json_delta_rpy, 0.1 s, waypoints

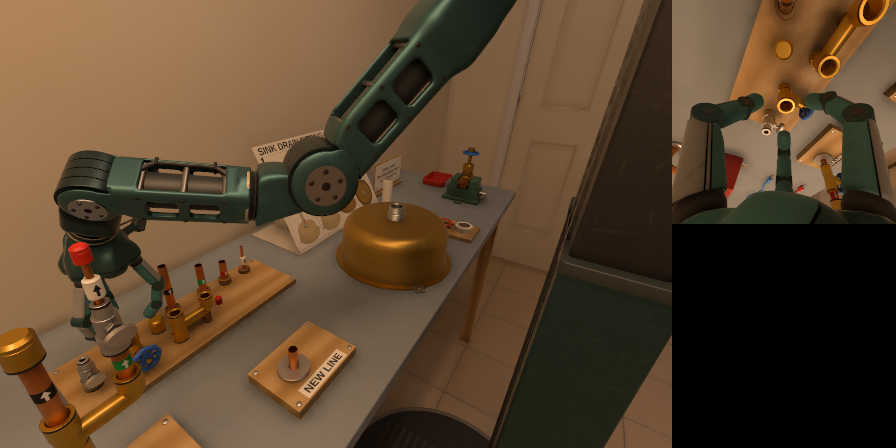R 468 367 100, 0 0 -100, -100 2 0, 56, tips 0 -36 153, 32 18 153, -32 18 153. Base. Camera -42 510 467, 51 -74 -44, -82 -57 1

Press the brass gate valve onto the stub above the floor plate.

{"arm": {"position": {"x": 0.0, "y": 0.0, "z": -10.0}, "grip": 0.32, "thumb": {"thumb_x": 0.0, "thumb_y": 5.0, "thumb_z": 0.0}, "index": {"index_x": -4.0, "index_y": -3.0, "index_z": 0.0}, "middle": {"middle_x": 4.0, "middle_y": -3.0, "middle_z": 0.0}}}
